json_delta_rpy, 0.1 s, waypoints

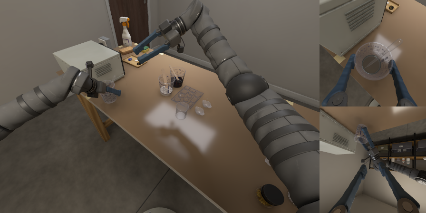R 619 107 1174, -30 83 -47, -86 -45 -24, 40. L 639 305 954, 65 -4 -76, -6 -100 0, 106. Camera 100 4 1427, 69 3 -73, 5 -100 0

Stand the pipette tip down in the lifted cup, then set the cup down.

{"right": {"position": {"x": -1.0, "y": 0.6, "z": -0.8}, "rotation": {"roll": 0.5, "pitch": -0.3, "yaw": 0.4}, "grip": 0.64}, "left": {"position": {"x": -40.3, "y": 3.3, "z": 47.2}, "grip": 1.00}}
